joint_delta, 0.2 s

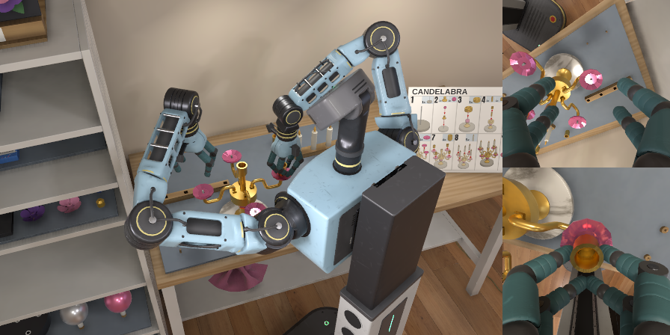R joints 150 18 -129 127 137 -53 169, 315 -52 216, 0 2 -100, -10 -99 -1, 23, tips 18 -19 131, 19 20 131, -19 5 126, -19 -5 126. L joints 125 62 -91 115 -61 104 93, 383 221 359, 6 -9 -99, 81 58 0, 65, tips 18 40 131, 19 -41 131, -19 -40 131, -19 40 131. Torso joints 646. Base. Camera -499 751 1285, 57 -47 -68, -65 -76 -3

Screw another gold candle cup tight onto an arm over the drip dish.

R493507504500491494472501t500498500i500502500m500502500r500498500 L500500500499500500500501t500500500i500499500m500500500r500500500 B500500500
